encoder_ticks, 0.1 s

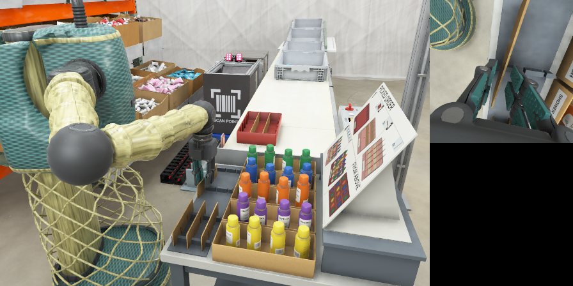R joints 93 71 75 139 -99 -81 2, 476 -277 52, 0 0 -100, 92 -39 0, 26. Torso joints 569. Base. Camera 522 -1269 631, -1 91 -41, 100 0 -2
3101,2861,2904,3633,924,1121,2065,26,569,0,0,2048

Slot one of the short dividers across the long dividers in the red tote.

3101,2862,2903,3632,924,1122,2064,2,569,0,0,2048
